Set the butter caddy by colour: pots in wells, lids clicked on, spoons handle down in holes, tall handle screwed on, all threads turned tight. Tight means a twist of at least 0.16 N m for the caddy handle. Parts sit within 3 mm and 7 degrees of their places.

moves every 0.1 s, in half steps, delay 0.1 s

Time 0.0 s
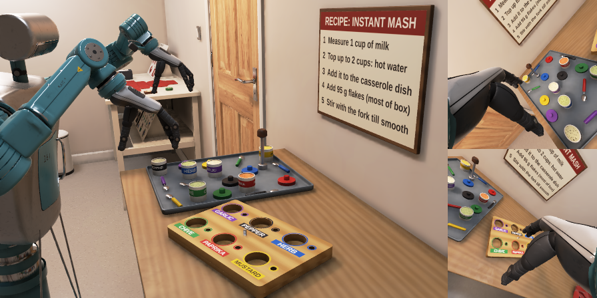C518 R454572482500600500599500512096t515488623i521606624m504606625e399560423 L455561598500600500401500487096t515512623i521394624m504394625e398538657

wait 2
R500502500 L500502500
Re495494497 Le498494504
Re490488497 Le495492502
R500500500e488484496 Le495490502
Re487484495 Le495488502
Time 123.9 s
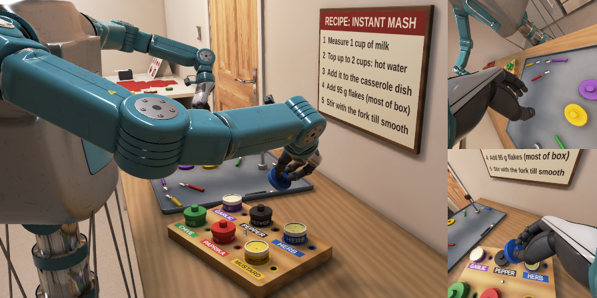C518 R530590468459580543586519547009t516536624i524559625m506560625e474540390 L481596599519598497523498597037t515480625i524428625m506428625e418521612

R516548490459498452500t501521492i498490496m499488494 L501606552503472529500t500498500i500502500m500502500e573550479
R510552494458498454500 L505598534502476523500t500499500i499500500m500501500
R505554498455496457500t502523491i498490496m499487494 L502582514501484516500t500496500i500502500m500502500
R502552501460498464500m500487494 L501554503502492510500t500498500i500502500m500502500
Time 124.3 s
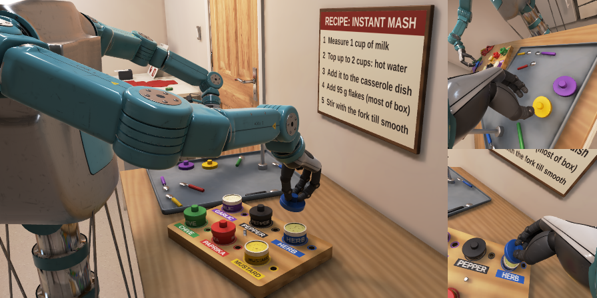C518 R534602465488598514589505545008t515536624i524558624m505560625e475538390 L481616607502600499506501600032t515477624i524430625m506430625e432532607

R501548503472498475500 L500524500t500498500i500501500m500501500
R499538502483498485500 L500506500t500493499i500503500m500504499
R500520500492500494500 Lt500498500i500501500m500501500
Lt500494499i500503500m500503500
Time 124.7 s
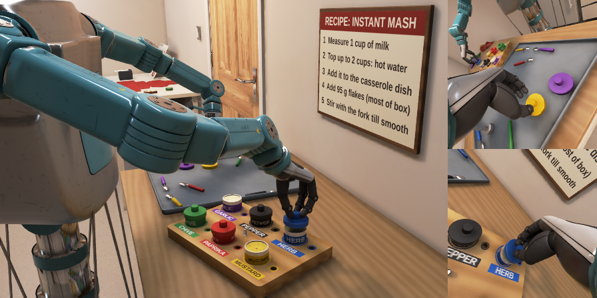C518 R534610465500600500589500545008t515536624i524558624m506560625e475542394 L481619608500600500505500600024t515472624i524432625m506433625e433534605

Lt500503500i500499500m500499500
Lm500499500
hold
hold
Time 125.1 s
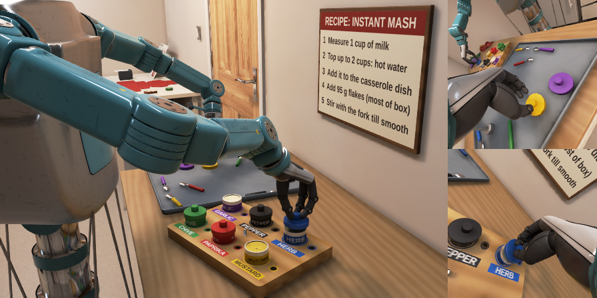C518 R534610465500600500589500545008t515536624i524558624m506560625e475542394 L481619607500600500505500600028t515475624i524432625m506432625e433534605

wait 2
R497502501501500498500
R495506502503500499500
R496512500
R498514499
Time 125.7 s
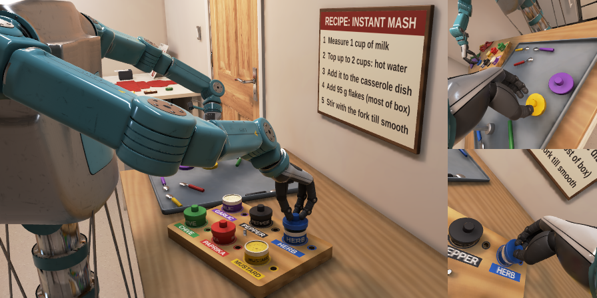C518 R533611465500600501589499545008t515536624i524558624m506560625e475543394 L481619607500600500505500600028t515475624i524432625m506432625e433534605

R499516502
R499516502
R500516500
R500516500
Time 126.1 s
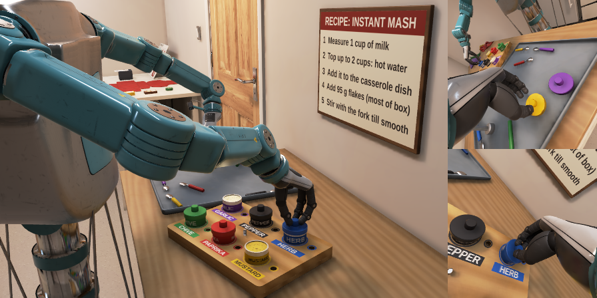C518 R533614466500600501589499545008t515536624i524558624m506560625e474545395 L481619607500600500505500600028t515475624i524432625m506432625e433534605

R498518499
R499522497
R498522499
Rt503524490m500488495
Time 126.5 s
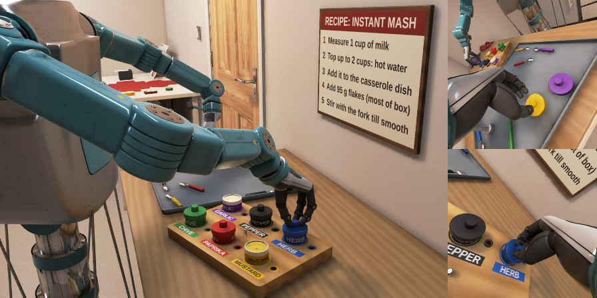C518 R533615466501600501589499545008t515536624i524557624m506560625e474545395 L481619607500600500505500600028t515475624i524432625m506432625e433534605

R498514499
R498506499
R500498500
R500492500
hold
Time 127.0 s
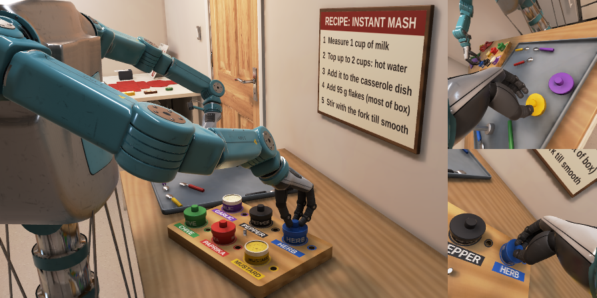C518 R533614466500600501589499545008t516536624i524558625m506560625e474545395 L481619607500600500505500600028t515475624i524432625m506432625e433534606

R500494500t501517494i498493498m500491496 L500500500
Rt501516494
hold
hold
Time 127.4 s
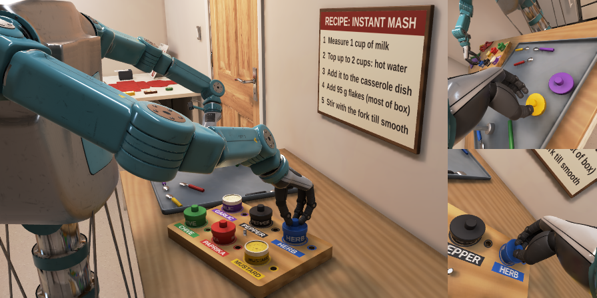C518 R533614466500600501589499545009t516536624i524558625m507561625e474544395 L481619607500600500505500600028t515475624i524432625m506432625e433534605

hold
hold
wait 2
R500504500 L501518498
R500508500 L499536497500498500500
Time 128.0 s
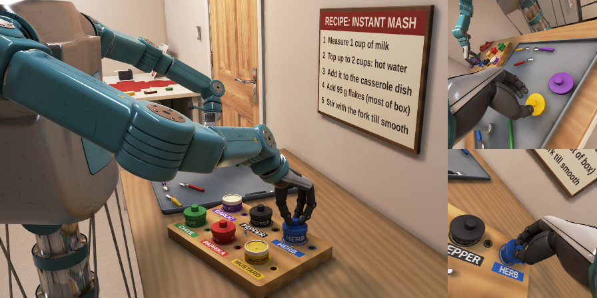C518 R533614466500600501589499545009t516536624i524558625m507561625e474545395 L481621607500600500505500600028t515475624i524432625m506432625e434535605

L499536497
L500524500
Rt502518494i498492497m499490496 L502512501
hold
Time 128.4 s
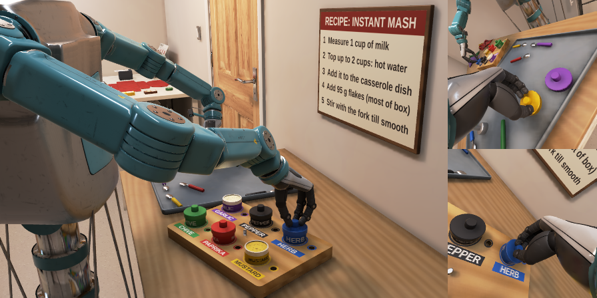C518 R533614466500600501589499545009t516536624i524558625m506560625e474545395 L481626607500600500504500600028t515475624i524432625m506432625e436539602

Rt502519493
Rt501513496i499495498m500493497 Lt500499500i500502500m500502500
Rt500504499i500498499m500498499 Lt500496500i500504500m500504500
Rt500499500i500501500m500501500 Li500504500
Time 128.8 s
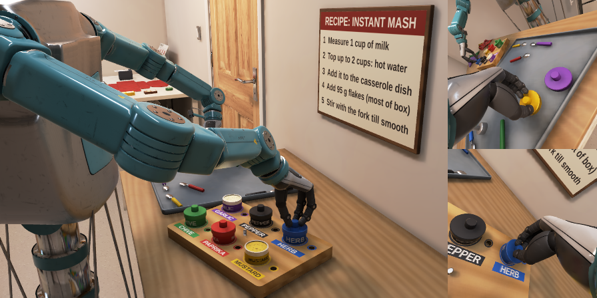C518 R533614466500600501589499545010t516535624i524558625m506560625e474545395 L481626607500600500504500600025t515473624i524433625m506434625e436539602

Rt500499500 Li500504500m500504500
Rt500499500i500502500m500502500 Lt500497500i500504500m500504500
Rt500498500i500503500m500503500 Li500504500m500504500
Rt500494500i500506500m500506500 Lt500497500i500504500m500504500
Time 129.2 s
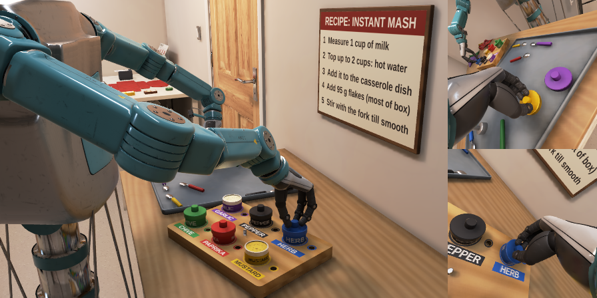C518 R533614466500600501589499545014t516533625i524561625m506563625e474545395 L481626607500600500504500600016t515470624i524439625m506439625e436539602

Rt500491499i500507500m500506500 Lt500497500i500505500m500504500
Rt499491499 Lt500499500
Lt500492498i499503499m500503499
Rt500499500 Lt502482494i498506497m499507496
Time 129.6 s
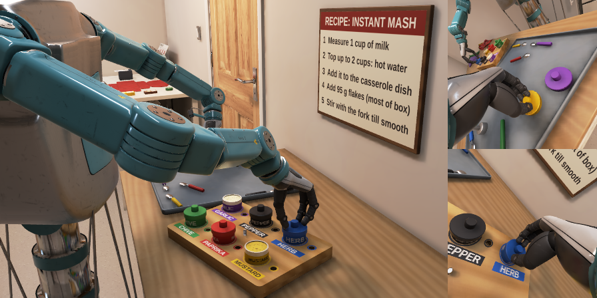C518 R533614466500600501589499545030t515523624i524567625m506569625e474545395 L481626607500600500504500600012t515469624i524442626m506442625e436539602

Rt500502501 Lt503475490i498510495m499510494
Lt502477491
Li498512496m500511495
hold
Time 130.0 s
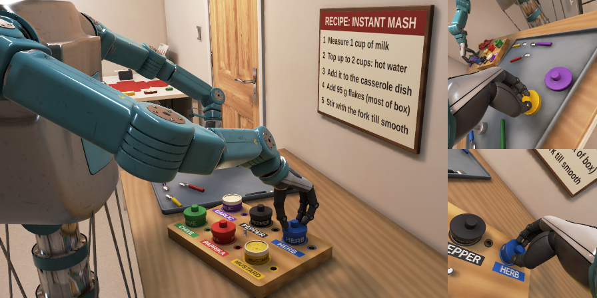C518 R533614466500600501589499545029t515525625i524568625m506569625e474545395 L481626607500600500504500600009t516466623i524442625m506442624e436539602

hold
Rt500501500
R500496500 L501496498
R500464500500498500500 L503472486500496500500
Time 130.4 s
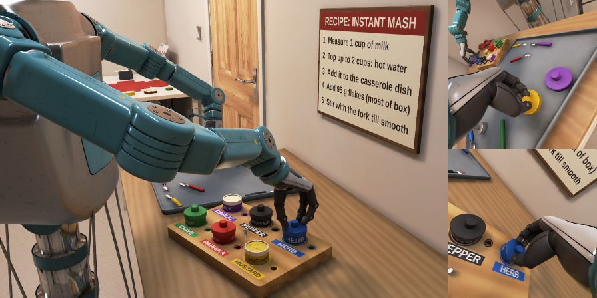C518 R533614466500600501589499545028t515525625i524568625m506569625e474545395 L481626607500600500504500600009t515466623i524442625m506442625e436538603

R499428497500494500500e510458476 L507448468500492500500
R494398486500490500500e509438460 L514442433500488500500
R487388469500486500500e501432445 L520450403500484500500
R482388451500484500500 L524460386498482499500
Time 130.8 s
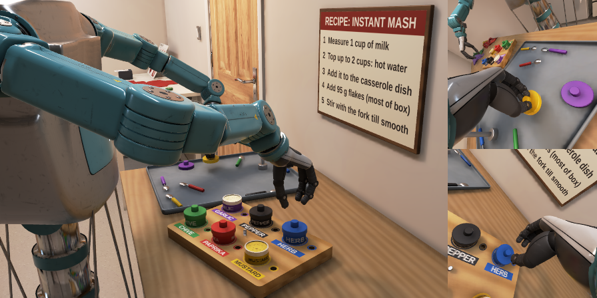C518 R532595463501600501586499551028t515525625i524568625m506569625e475534387 L484615594500600501496499600009t515466623i524442625m506442625e428529609

R474396436499482502500 L524470382498482499500e492478507
R468406421499482502500 L525476380498482499500
R465418410499482502500 L526480378498480499500
R463432401499482502500 L526484378497480501500
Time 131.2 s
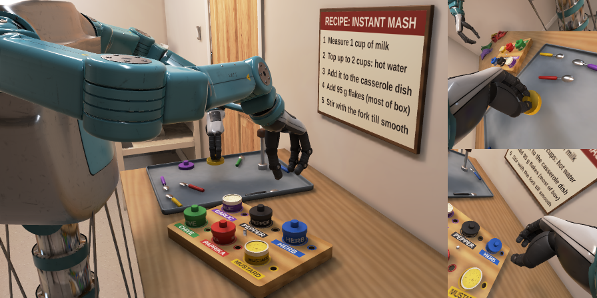C518 R526575447501600500579499562028t515526625i524568625m506569625e467522370 L489610569500600501482499598009t515466623i524442625m507442625e428526609

R459440394499484502500 L526486378497482501500
R457450389499484502500 L525488380498482499500e545504482
R456458388499482502500 L525488380500480500500e555502476
R455464385501482503500 L525490380500480500500e563504469
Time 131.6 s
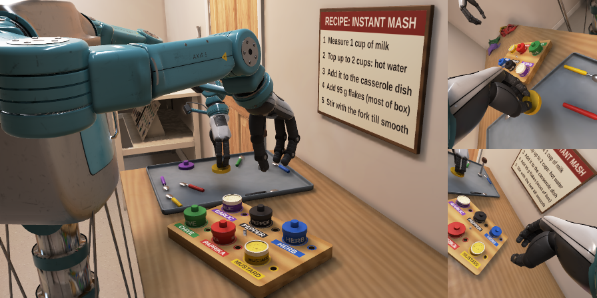C518 R516564424501600500571499571028t515526625i524568625m506569625e450517354 L494607543500600501469499595009t515466623i524442625m507442625e438527605

R456470384501484503500 L526492378498482499500e570510459
R456476384499484502500 L526492378498482499500
R455480381499482502500 L525494380498480499500
R453486380499482502500 L525496380500480500500
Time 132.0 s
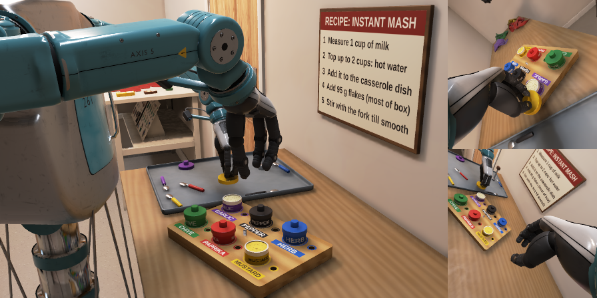C518 R505558397500600500560500580028t515525625i524568625m506569625e431514345 L499606514500600500455500589009t515466623i524442625m507442625e453531595

R453490380500484500500 L526496378500480500500
R455498381499484502500 L527496379498480499500
R457502389499484502500 L526498381498480499500
R467508414499488502500 L526500381500480500500e550532402
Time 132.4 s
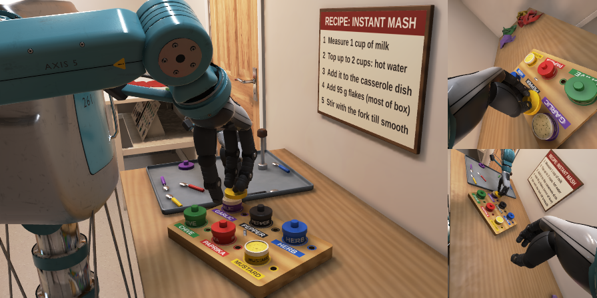C518 R496557376500600501551499586028t515526625i524568625m506569625e417512342 L504605491500600500445500583009t515466623i524442625m507442625e465539577

R477514439499492502500 L526502381500480500500e545528393
R488512467499494502500 L526502381500480500500e536526388
L526504381500480500500e527526384
L525508385501482498500e517520381
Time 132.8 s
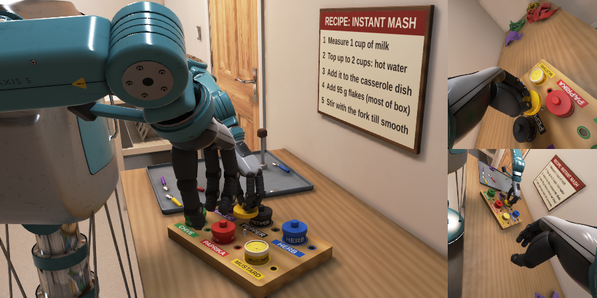C518 R493559367500600500547500588028t515525625i524568625m506569625e414512342 L508605465499600500433500575009t515466623i524442625m507442625e473544553

L524512395501484498500e507516385
L518518424501488498500e498514411
L510526454500492500500e492514445
L505520482498494499500
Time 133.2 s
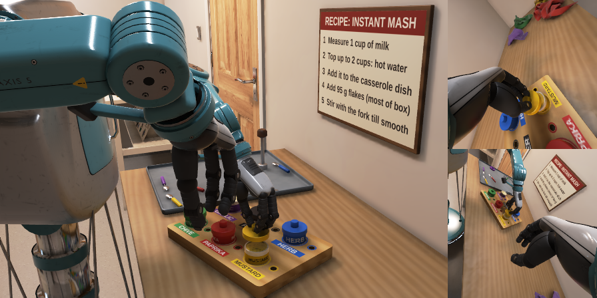C518 R493559367500600500547500588028t515526625i524568625m506569625e414512342 L512609448500600500427499569009t515466623i524442625m507442625e473547533

hold
hold
hold
hold
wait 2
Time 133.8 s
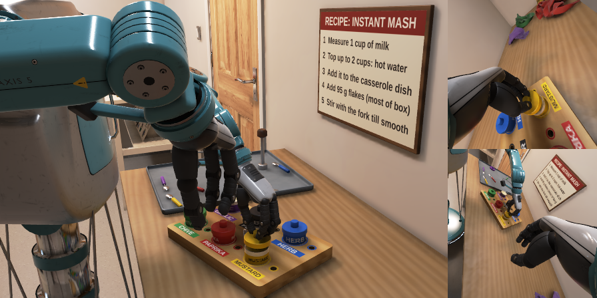C518 R493559368500600500547500588028t515526625i524568625m506569625e414512342 L512610447500600500426500567009t515466623i524442625m507442625e473548533

L497504501497500496500
L495506502494500495500
L496510503494500495500
L501514503
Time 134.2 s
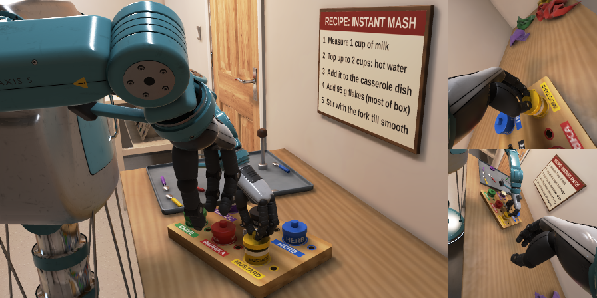C518 R493559368500600500547500588028t515526625i524568625m506569625e414512342 L512611448503600496426505567009t515466623i524442625m507442625e472550535

L500518500
L499516497
L500516500
L500516500
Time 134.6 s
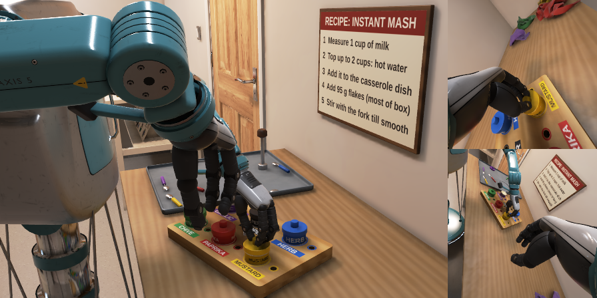C518 R493559368500600500547500588028t515525625i524568625m506569625e414512342 L511614447504600496426505567009t515466623i524442625m507442625e471552534

L502518501
L501522503
L501522503
L501520503502500501500
L501514503
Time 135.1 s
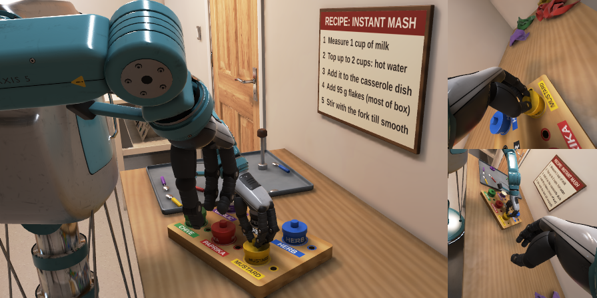C518 R493559368500600500547500588028t515526625i524568625m506569625e414512342 L511615447504600496427506568009t515466623i524442625m506442625e471552534

L501506503
R501500498 L501498503
L502492501
hold
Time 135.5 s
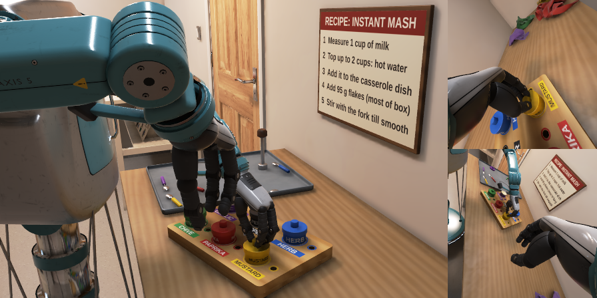C518 R493559367500600500547500588028t515526625i524568625m506569625e414512342 L512614448503600497426505568009t515466623i524442625m507442625e471552534

L500494500
hold
hold
hold
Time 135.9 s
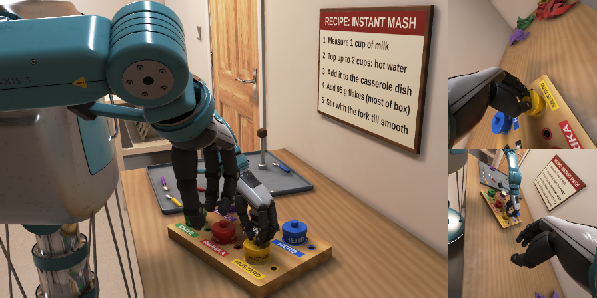C518 R493559367500600500547500588028t515526625i524568625m506569625e414512342 L512613448503600496426505568009t515466623i524442625m507442625e471551534

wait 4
L500504500
L500508500t502483494i498509497m499509496
Lt501494498i499503499m500503499
Lt500501500i500499500m500499500
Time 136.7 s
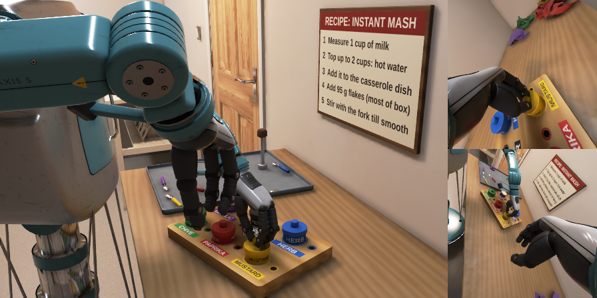C518 R493559367500600500547500588028t515526625i524568625m506569625e414512342 L512614447503600496427505568010t515466623i524442625m506442625e471552534

Lt500501500i500499500m500499500
Lt500501500i500498500m500498500
Lt500502500i500498500m500498500
Lt500506500i500493500m500493500
Lt500508501i500492500m500492500
Lt500509501i500494500m500494500
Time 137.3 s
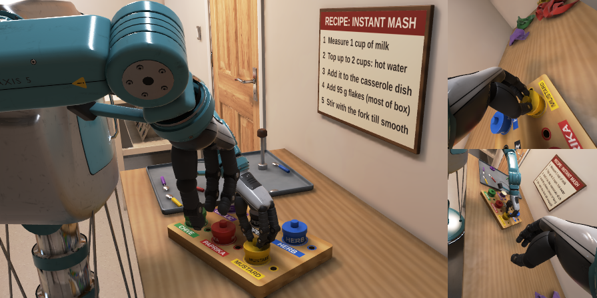C518 R493559367500600500547500588028t515526625i524568625m506569625e414512342 L512614448503600496426505568021t515471623i524436625m506436625e471552534

Lt500508501
L499498502
L495472513500504500500e512482522
L489446530500508500500t500500501e518468549
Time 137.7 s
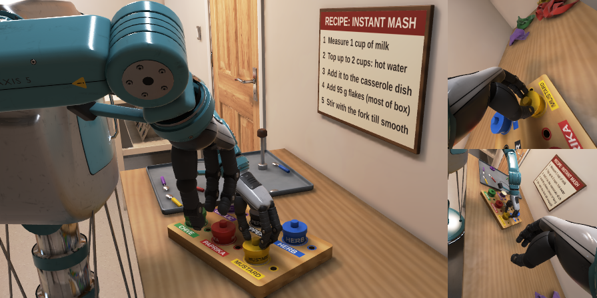C518 R493559367500600500547500588028t515526625i524568625m506569625e414512342 L511614448503600497427505568033t515479624i524432625m506431625e472551536

L477448567500516500500t500496500e512466587
L467466602502524501500t500495500
L461480621501526503500
L460486623501526503500
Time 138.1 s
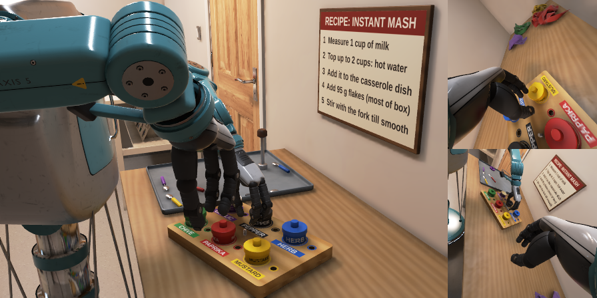C518 R493559367500600500547500588028t515526625i524568625m506569625e414512342 L506604464503600497436505577029t515476625i524431625m506431625e472544558

L458490622501528503500e464456621
L458492622501528503500e457448613
L459494625502526501500e450446604
L457496624502526501500e442446596
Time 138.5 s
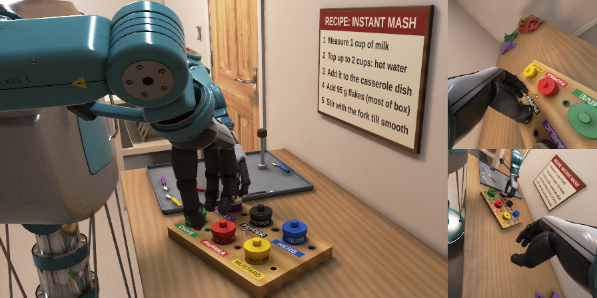C518 R493559367500600500547500588028t515526625i524568625m506569625e414512342 L498602490502600497452504588028t515475625i524431625m506431625e463535583

L457498624501528503500e434448586
L459498625503528504500
L460500623502526501500
L460502623502526501500
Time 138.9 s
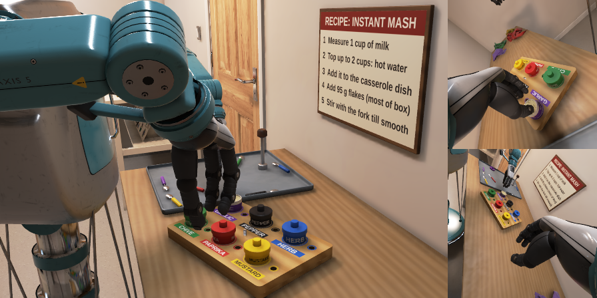C518 R493559367500600500547500588028t515526625i524568625m506569625e414512342 L490602517501600498470503595028t515475625i524431625m506431625e448525600

L460504623502528501500
L459506625501528503500
L459508625501528503500
L459508625502528501500
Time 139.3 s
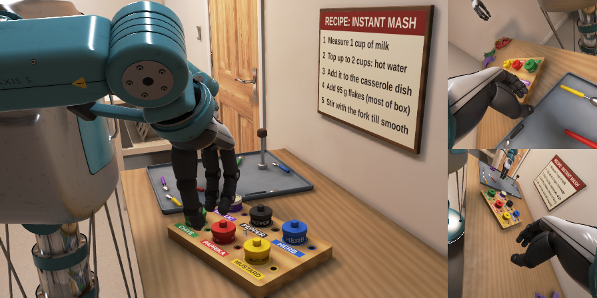C518 R493559367500600500547500588028t515526625i524568625m506569625e414512342 L481602543500600498489502599028t515475625i524431625m506431625e430523609

L459508625502526501500
L459510625502526501500
L459514625502528501500
L460518623503528499500
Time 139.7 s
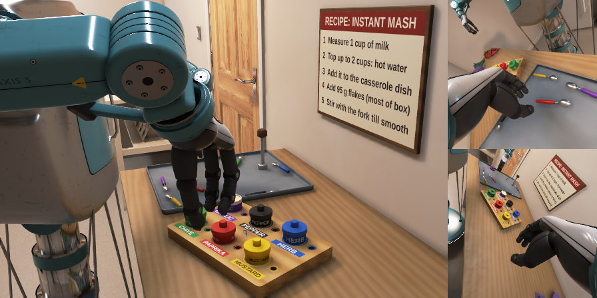C518 R493559367500600500547500588028t515526625i524568625m506569625e414512342 L472605572500600498511502599028t515475625i524431625m506431625e420521612

L460522623504526502500
L460526623504526502500
L461534617503526499500
L465542605503526499500e527516496
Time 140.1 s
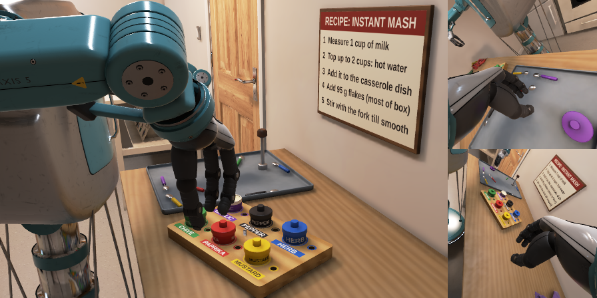C518 R493559367500600500547500588028t515526625i524568625m506569625e414512342 L465609595500600499527501596028t515475625i524431625m506431625e418522612

L476550573502520501500e534518490
L489548539502512501500
L495532515
L497512505503502499500
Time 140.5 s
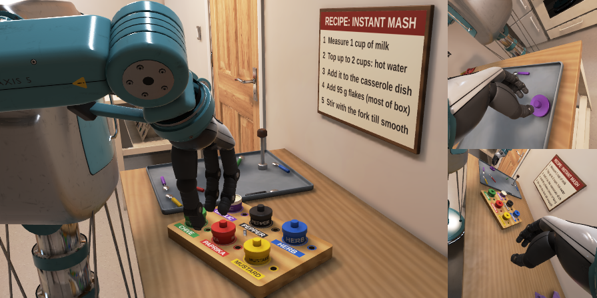C518 R493559368500600500547500588028t515526625i524568625m506569625e414512342 L461618608500600499538501592028t515475625i524431625m506431625e424526610

hold
hold
L502500501
hold
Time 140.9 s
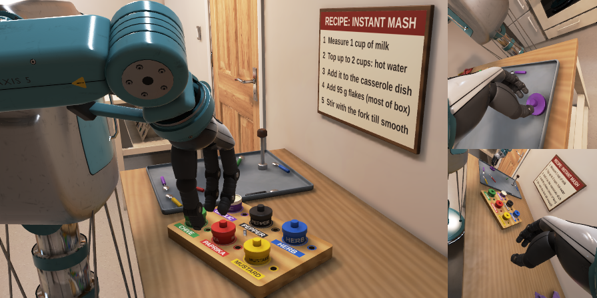C518 R493559367500600500547500588028t515525625i524568625m506569625e414512342 L461619608500600500539500592028t515475625i524431625m506431625e424526610

hold
hold
L498520499
L497538496499500502500
L497538496
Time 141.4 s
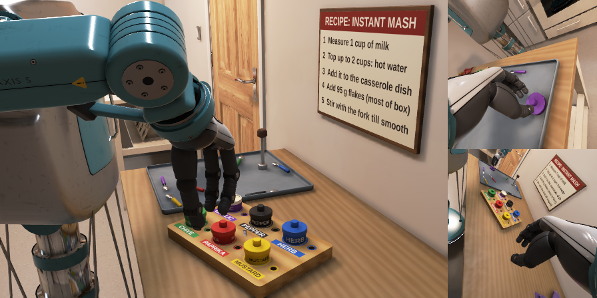C518 R493559367500600500547500588028t515526625i524568625m506569625e414512342 L460622608500600500539500592028t515475625i524431625m506431625e426528609

L500526500
L500514500
hold
hold
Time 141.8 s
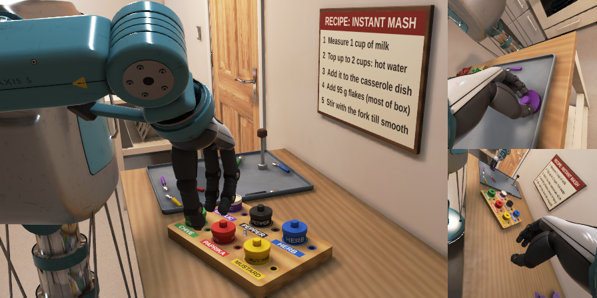C518 R493559367500600500547500588028t515526625i524568625m506569625e414512342 L460626608500600500539500592028t515475625i524431625m506431625e428530608

Lt500497500i500503500m500503500
Lt500494500i500505500m500505500
Li500506500m500505500
Lt500494500i500506500m500505500
Lt500494500i500506500m500505500
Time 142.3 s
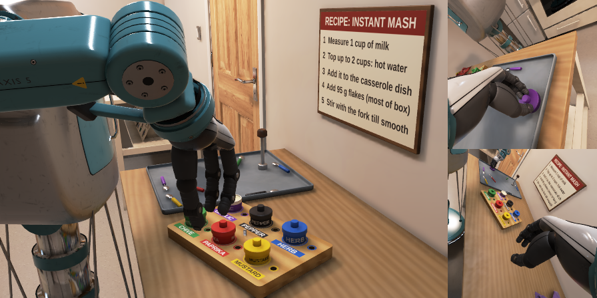C518 R493559367500600500547500588028t515525625i524568625m506569625e414512342 L460626608500600500539500592019t515471625i524436626m506436625e428530609

Lt500494500i500500499m500501500
Lt500497499i499503499m500501499
Lt501490496i499507498m500505498
Lt502481493i498512497m499510496
